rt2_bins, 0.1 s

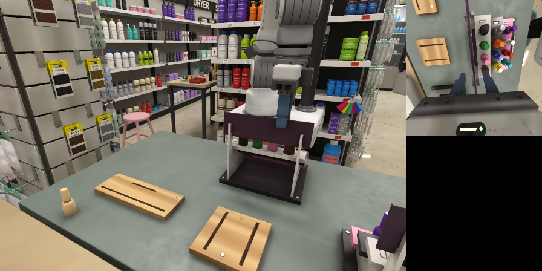R 459 174 207, 0 0 -100, -100 -7 0, 41. Base. Camera 964 278 366, -78 -50 -38, -53 85 -1

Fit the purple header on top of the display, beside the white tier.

0 123 126 144 128 128 128 79 128 128 128
